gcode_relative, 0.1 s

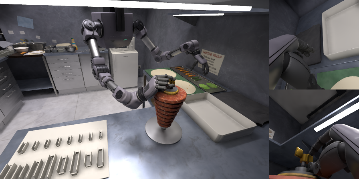R 727 -130 331, 64 76 6, 15 -20 97, 5, tips 15 33 125, 22 60 126, 5 45 62, -12 43 56, -28 40 51. L 592 424 207, 0 0 -100, -100 0 0, 96, tips 15 12 123, 26 -105 124, 5 -106 125, -16 -106 122, -40 -102 103. Base. Camera 1020 -592 590, -67 55 -50, 63 78 1

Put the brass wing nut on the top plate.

T1 G91 G1 X0.0 Y0.0 Z0.0 A0.0 B0.0 C0.0 S5.9
